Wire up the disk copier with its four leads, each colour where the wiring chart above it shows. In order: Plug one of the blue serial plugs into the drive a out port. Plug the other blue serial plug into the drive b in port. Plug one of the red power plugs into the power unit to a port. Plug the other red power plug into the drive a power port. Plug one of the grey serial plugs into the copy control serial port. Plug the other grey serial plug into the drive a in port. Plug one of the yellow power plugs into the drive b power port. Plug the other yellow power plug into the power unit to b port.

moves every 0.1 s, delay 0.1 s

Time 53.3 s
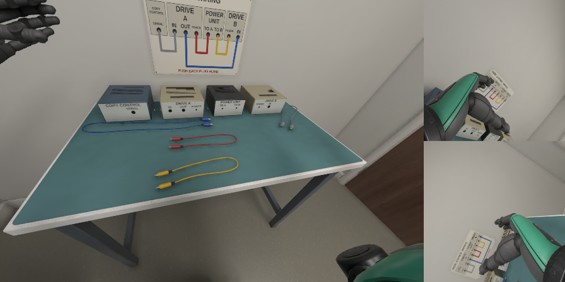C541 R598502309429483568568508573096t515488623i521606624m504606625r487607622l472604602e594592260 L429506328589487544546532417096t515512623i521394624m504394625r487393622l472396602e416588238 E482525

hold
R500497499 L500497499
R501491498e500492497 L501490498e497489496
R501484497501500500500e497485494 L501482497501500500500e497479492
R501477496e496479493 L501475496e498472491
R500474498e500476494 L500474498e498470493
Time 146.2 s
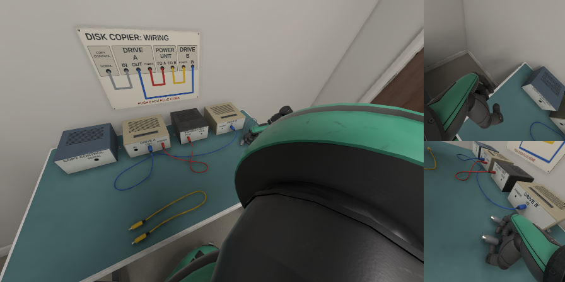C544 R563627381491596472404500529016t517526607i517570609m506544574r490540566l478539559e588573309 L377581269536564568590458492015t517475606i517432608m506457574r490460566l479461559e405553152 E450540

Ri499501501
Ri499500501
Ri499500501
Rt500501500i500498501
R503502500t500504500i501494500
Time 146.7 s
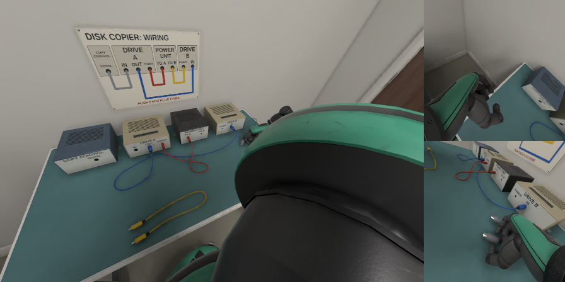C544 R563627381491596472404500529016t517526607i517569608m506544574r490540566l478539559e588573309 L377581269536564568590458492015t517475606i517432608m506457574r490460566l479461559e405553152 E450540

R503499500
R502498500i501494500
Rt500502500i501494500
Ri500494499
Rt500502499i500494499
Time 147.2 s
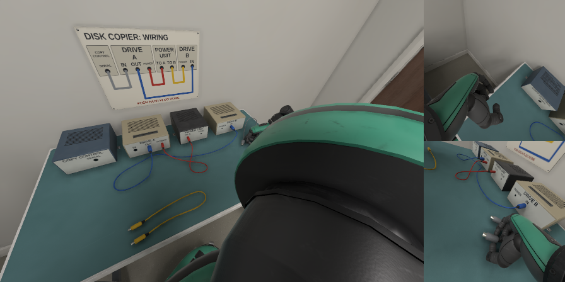C544 R564627381492596472404501529008t517530607i518562609m506544574r490540566l478539559e588573308 L377581269536564568590458492015t517475606i517432608m506457574r490460566l479461559e404553152 E450540

Rt500499499i500498499
Rt501503498i501497498m500500499r500500498
R500499500t500506497i501494496m500500497r500500497l501500497
R496495498t501512495i502489494
R491490495t501516492i503484490m500500497r500500497
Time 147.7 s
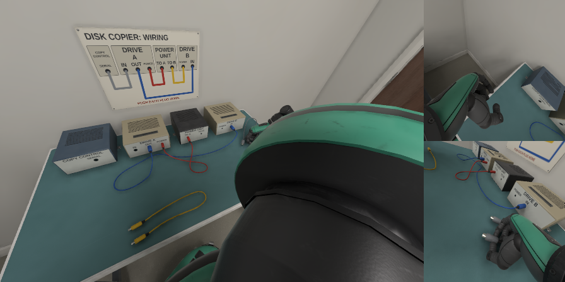C544 R564627381492596472404501529005t518531606i518559608m506544573r490540565l479539558e588573308 L377581269536564568590458492015t517475606i517432608m506457574r490460566l479461559e405553152 E450540

R484486488m500500497r500500497l501500498
R476483480500501500500t502517491i504482489m500500497l501501498
R468482472499505499500m500500497r500500497l500501498
R464481465498509497500m500500497l500500498
R462481461496511496500m500500497r500501497l500500498e510505466
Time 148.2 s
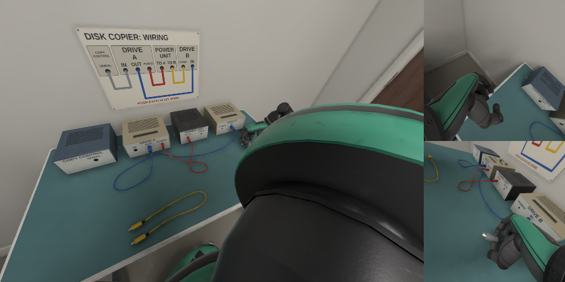C544 R551619370493596472406503534003t518533606i518558608m506544567r490540560l479540554e592577294 L377581269536564568590458492015t517475606i517432608m506457574r490460566l479461559e404553152 E450540

R461481460495512495500
R460482460493514495500m500500497r500501498l500501498
R460483461491515495500
R461485463489514494500
R461487465487514494500m500501499r500501499l500501499
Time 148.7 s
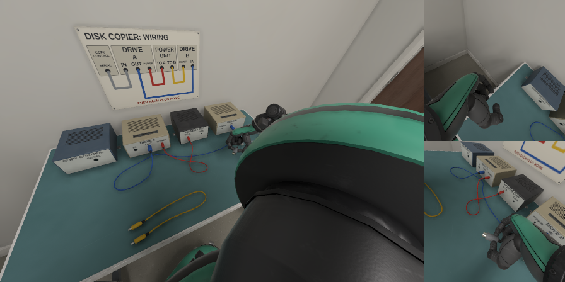C544 R530609348495593462418517555002t518534606i518558608m506544563r490541557l478541551e595577284 L377581269536564568590458492015t517475606i517432608m506457574r490460566l479461559e405553152 E450540

R461489469485516495500
R461490471483516496500
R461492474482516496500r499501499
R460494476482517497500
R460496479481518498500
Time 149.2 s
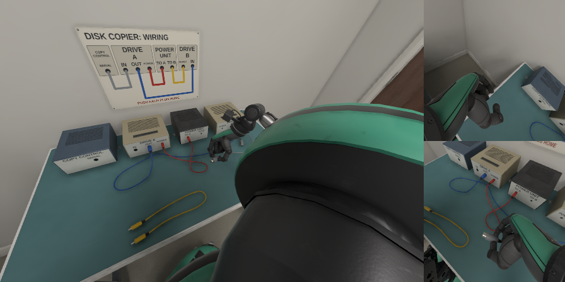C544 R511604332490581442437540566003t518534606i518558608m506545562r490542556l478542551e594577290 L377581269536564568590458492015t517475606i517432608m506457574r490460566l479461559e405553152 E450540

R459497481481519499500e489502521
R458499483482519501500e488504518
R458501485483520502500e486508513
R456503488485521502500e483512511
R454503491487522502500e480514509
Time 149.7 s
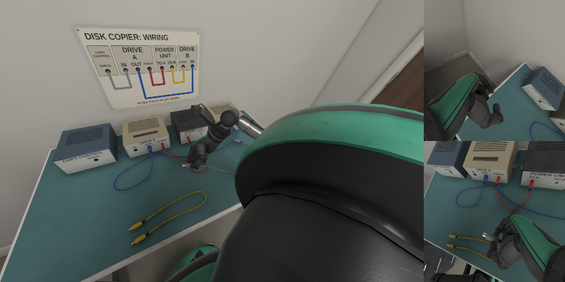C544 R485603320464556425464566566003t518534606i518558608m506545562r490543556l478542551e585580302 L377581269536564568590458492015t517475606i517432608m506457574r490460566l479461559e405553152 E450540

R453505493489522501500
R452506494492523501500
R451507496496523499500t501516492i504481488
R450507498498523496500
R449508500500522493500
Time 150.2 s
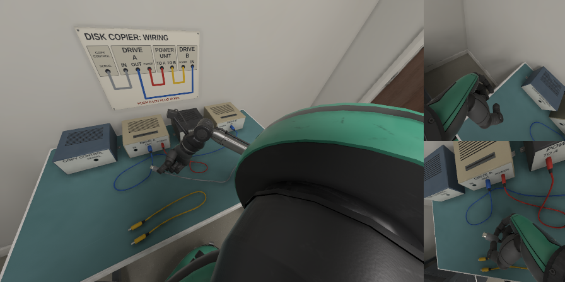C544 R461605317438545436488575565003t518534606i518558608m506545562r490543556l478542551e573588307 L377581269536564568590458492015t517475606i517432608m506457574r490460566l479461559e404553152 E450540

R449509501501522491500e438522505
R449508502502521489500e431518501
R450508502502521487500e427510500
R451508502502521486500
R451509502500520486500
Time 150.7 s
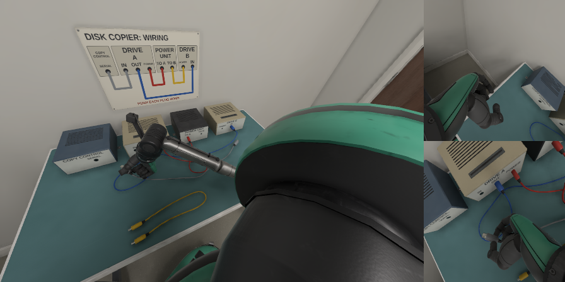C544 R434611319427558465528573563003t517534606i519558608m506545562r490543556l478542551e540597310 L377581269536564568590458492015t517475606i517432608m506457574r490460566l479461559e405553152 E450540

R452508502498521487500e431487496
R454508503497522489500e439479499
R461508504497521493500e451481495
R469507503497520498500e463486489
R478506504497515500500t502517490
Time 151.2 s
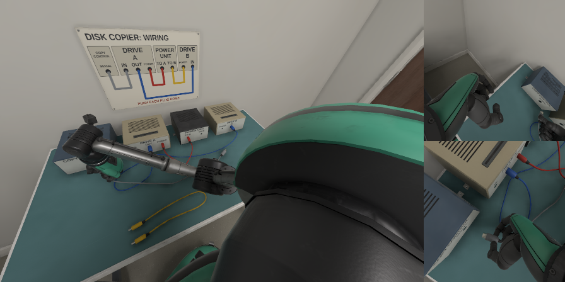C544 R408617323432573493565565539003t517534606i519558608m506545562r490543556l478542551e502588306 L377581269536564568590458492015t517475606i517432608m506457574r490460566l479461559e405553152 E450540

R485505506498510502500
R493504505499505502500
R498502502
hold
hold
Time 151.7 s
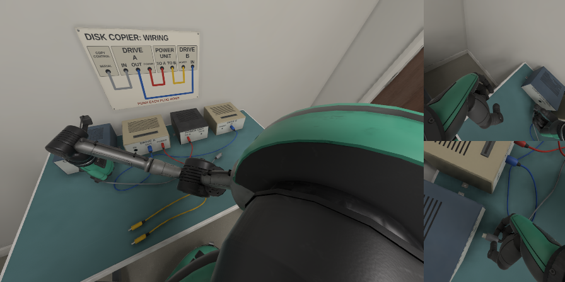C544 R402619325430572500569567528003t517534606i519558608m506545562r490543556l478542551e497587304 L377581269536564568590458492015t517475606i517432608m506457574r490460566l479461559e405553152 E450540

hold
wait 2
R499501506499502499500
R498501511498503499500
R498500510
R498500506
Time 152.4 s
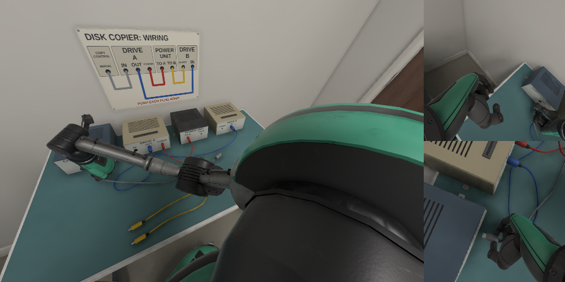C544 R401619328431572500570567526003t517534606i519558608m506545562r490543556l478542551e496586305 L377581269536564568590458492015t517475606i517432608m506457574r490460566l479461559e405553152 E450540

R498500505
R498500504
R498499504
R498499504
R499499504
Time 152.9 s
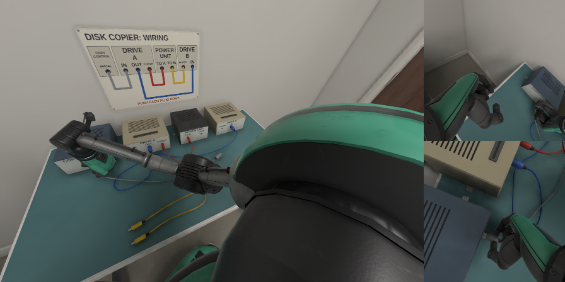C544 R400619331431572500570567526003t517534606i519558608m506545562r490543556l478542551e495584305 L377581269536564568590458492015t517475606i517432608m506457574r490460566l479461559e405553152 E450540

R499499505
hold
hold
R499500503
hold
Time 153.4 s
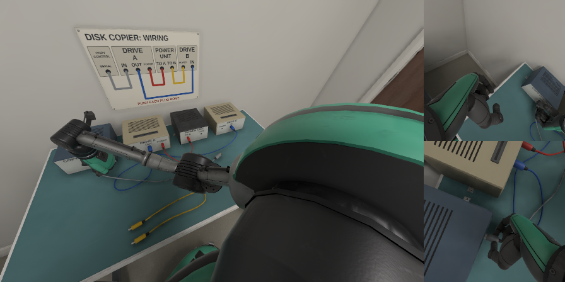C544 R400619331431572500570567526003t516534606i518559608m506545562r490543556l478542551e495584306 L377581269536564568590458492015t517475606i517432608m506457574r490460566l479461559e404553152 E450540

hold
R498499504499502499500
R497499506498503499500
R497499507498503499500
R497498509
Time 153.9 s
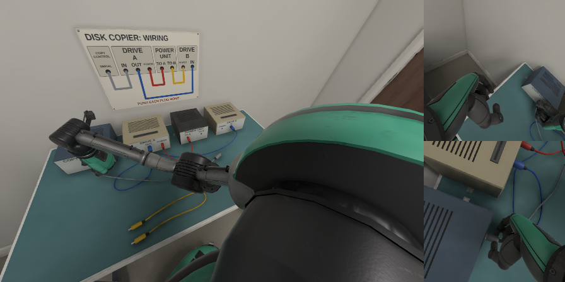C544 R399619332431573501571567523003t516534606i518559608m506545562r490543556l478542551e493583306 L377581269536564568590458492015t517475606i517432608m506457574r490460566l479461559e404553152 E450540

R496499511
R496499512
R497499509
hold
hold
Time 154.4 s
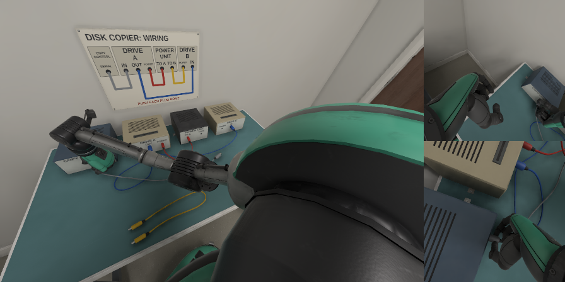C544 R398619334432573501572566521002t515534605i518559608m506545562r490543556l478542551e492581306 L377581269536564568590458492015t517475606i517432608m506457574r490460566l479461559e404553153 E450540

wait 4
R499499502500500500500
R501500497
R501500497
R501500498
hold
